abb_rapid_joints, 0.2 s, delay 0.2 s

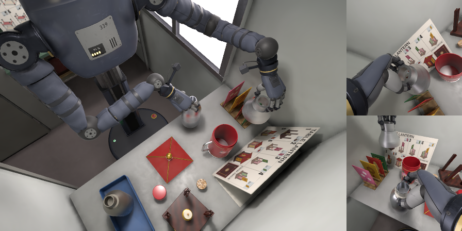R joints 32 -2 -87 98 -6 -71 101, 330 239 230, -6 53 -85, 99 11 0, 45, tips 16 16 124, 24 76 125, 6 77 125, -10 42 56, -22 41 51. L joints 17 48 0 99 49 -77 1, 546 423 341, 0 0 -100, -99 11 0, 50, tips 14 -16 124, 21 -81 126, 5 -80 126, -13 -74 122, -27 -76 109. Torso joints 929. Base. Camera 690 -97 1064, -38 24 -89, 58 82 -2
T_ROB_R: MoveAbsJ [31.6,-1.6,-87.0,98.5,-5.6,-70.6,100.9], vmax, fine, tool0;
T_ROB_R: g_MoveTo 45.3;
T_ROB_R: Set_thumb [15.7,16.1,124.2];
T_ROB_R: Set_index [24.0,75.9,125.2];
T_ROB_R: Set_middle [6.3,76.9,125.4];
T_ROB_R: Set_ring [-9.7,42.3,56.3];
T_ROB_R: Set_little [-21.8,41.4,50.8];
T_ROB_L: MoveAbsJ [17.3,47.9,0.2,99.3,49.5,-76.8,1.2], vmax, fine, tool0;
T_ROB_L: g_MoveTo 50.2;
T_ROB_L: Set_thumb [14.2,-15.7,124.4];
T_ROB_L: Set_index [21.1,-81.5,125.6];
T_ROB_L: Set_middle [4.5,-80.4,125.6];
T_ROB_L: Set_ring [-12.5,-74.3,122.0];
T_ROB_L: Set_little [-27.2,-76.5,109.1];
Set_torso [929.1];
Set_base [0.0,0.0,0.0];

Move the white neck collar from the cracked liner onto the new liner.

T_ROB_R: MoveAbsJ [31.6,-1.6,-87.2,97.9,-5.3,-70.0,100.5], vmax, fine, tool0;
T_ROB_R: g_MoveTo 30.6;
T_ROB_R: Set_thumb [15.8,23.1,123.2];
T_ROB_R: Set_index [23.0,72.9,125.2];
T_ROB_R: Set_middle [6.5,73.1,124.4];
T_ROB_R: Set_ring [-9.8,42.1,56.4];
T_ROB_R: Set_little [-21.2,40.6,51.2];
T_ROB_L: g_MoveTo 35.0;
T_ROB_L: Set_thumb [16.2,-40.6,119.4];
T_ROB_L: Set_index [19.5,-66.3,123.6];
T_ROB_L: Set_middle [4.7,-73.0,124.6];
T_ROB_L: Set_ring [-12.5,-74.1,122.0];
T_ROB_L: Set_little [-27.2,-76.3,109.1];
